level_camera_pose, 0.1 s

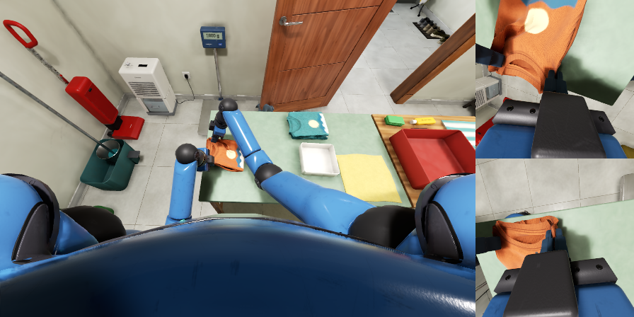R -121 687 459, -38 93 -6, -1 6 100, 7. L -128 688 323, 19 94 29, 3 29 -96, 3. Base. Head 0 63. Camera 1584, 0 89 45, 100 0 0
R470672365462593494499506600007 L468672331519594529503529404003 B500500500 E500500

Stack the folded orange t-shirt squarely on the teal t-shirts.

R473667366458591496499504600005 L471667331519591536503536407001
